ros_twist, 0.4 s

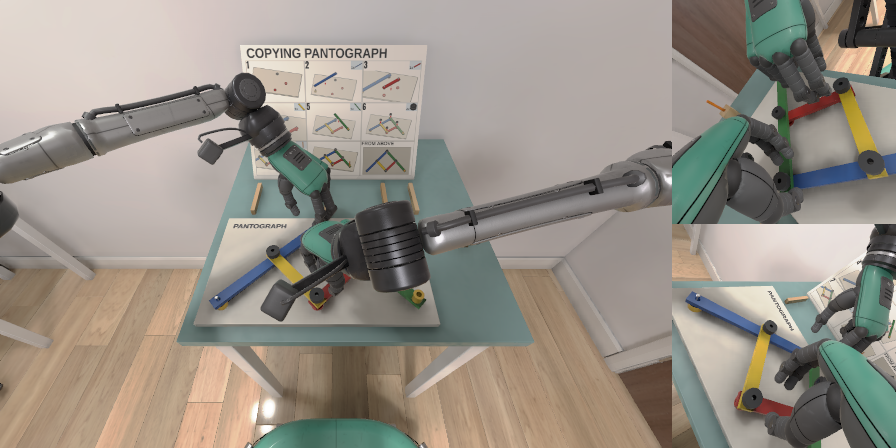R 370 18 87, -1 -2 -100, 85 53 -2, 33, tips 15 23 124, 23 71 125, 7 71 125, -10 40 66, -22 39 59. L 504 57 86, 1 1 -100, 46 89 1, 34, tips 16 -23 124, 24 -72 125, 6 -72 125, -10 -40 65, -22 -39 59. Base. Head 0 40. Camera 156 0 473, 64 0 -77, 0 -100 0

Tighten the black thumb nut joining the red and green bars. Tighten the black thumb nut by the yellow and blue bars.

right_twist: {linear: {x: 0.029, y: -0.031, z: -0.002}, angular: {x: 0.00, y: 0.00, z: 1.48}}
right_gripper: {position: 0.033}
right_thumb: {thumb_x: 0.000, thumb_y: 0.000, thumb_z: 0.000}
right_index: {index_x: 0.000, index_y: 0.000, index_z: 0.000}
right_middle: {middle_x: 0.000, middle_y: 0.000, middle_z: 0.000}
right_ring: {ring_x: 0.000, ring_y: 0.000, ring_z: 0.000}
right_little: {little_x: 0.000, little_y: 0.000, little_z: 0.000}
left_twist: {linear: {x: -0.046, y: 0.046, z: -0.002}, angular: {x: 0.00, y: -0.01, z: 1.51}}
left_gripper: {position: 0.034}
left_thumb: {thumb_x: 0.000, thumb_y: 0.000, thumb_z: 0.000}
left_index: {index_x: 0.000, index_y: 0.000, index_z: 0.000}
left_middle: {middle_x: 0.000, middle_y: 0.000, middle_z: 0.000}
left_ring: {ring_x: 0.000, ring_y: 0.000, ring_z: 0.000}
left_little: {little_x: 0.000, little_y: 0.000, little_z: 0.000}
cmd_vel: {linear: {x: 0.000, y: 0.000}, angular: {z: 0.000}}
head: {pan: 0.00, tilt: 0.00}
